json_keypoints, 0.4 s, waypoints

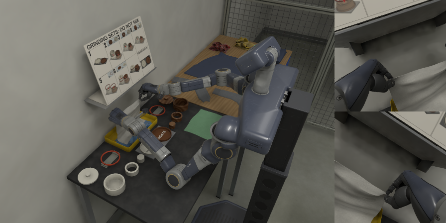R 707 -115 191, 55 17 -82, 83 0 55, 0, tips 15 31 124, 18 46 124, 7 44 67, -10 42 60, -21 41 54. L 711 100 190, 51 -39 -76, -83 0 -56, 0, tips 15 -41 125, 16 -53 126, 6 -45 63, -10 -43 56, -22 -42 51. Base. Camera -92 982 1170, 38 -68 -63, -87 -49 1
{"right": {"points": [641.7, -135.1, 289.0, 698.8, -114.6, 185.0, 715.5, -114.5, 196.1], "thumb": [14.6, 30.6, 124.2], "index": [17.6, 45.7, 123.8], "middle": [6.6, 43.9, 67.3], "ring": [-9.8, 41.8, 60.2], "little": [-21.1, 40.7, 54.2]}, "left": {"points": [649.6, 146.7, 282.0, 703.1, 99.9, 184.8, 719.6, 99.8, 196.0], "thumb": [14.8, -40.8, 124.6], "index": [16.3, -53.1, 126.0], "middle": [6.3, -44.9, 62.8], "ring": [-10.0, -42.6, 56.0], "little": [-21.9, -41.7, 50.8]}, "base": [0.0, 0.0, 0.000]}

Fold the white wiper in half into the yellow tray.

{"right": {"points": [660.4, -136.0, 274.6, 715.5, -115.8, 169.5, 732.4, -115.8, 180.2], "thumb": [15.7, 35.0, 123.3], "index": [18.0, 42.3, 122.6], "middle": [6.6, 44.1, 67.2], "ring": [-9.9, 41.8, 60.3], "little": [-20.8, 40.7, 53.6]}, "left": {"points": [665.2, 145.2, 266.3, 717.2, 99.6, 167.8, 734.0, 99.6, 178.7], "thumb": [16.2, -53.1, 120.4], "index": [18.6, -40.1, 121.3], "middle": [6.3, -44.4, 63.2], "ring": [-10.1, -42.2, 56.2], "little": [-21.2, -40.8, 51.3]}}
